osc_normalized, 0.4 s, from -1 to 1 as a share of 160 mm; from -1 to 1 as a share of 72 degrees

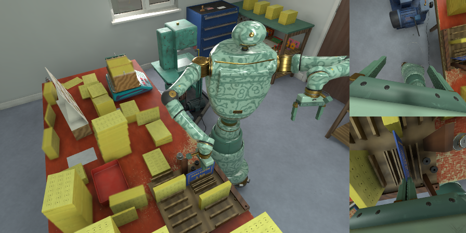R 497 -250 137, -1 0 -100, -90 -44 1, 2. L 407 246 412, 24 0 -97, 1 -100 0, 110. Base. Camera 1172 -365 1156, -73 -3 -68, 0 100 -4

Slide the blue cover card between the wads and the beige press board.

[-0.003, -0.003, 0.226, 0.000, 0.000, 0.000, 1.00, 0.000, 0.000, 0.000, 0.000, 0.000, 0.000, -1.00, 0.000, 0.000, 0.000]
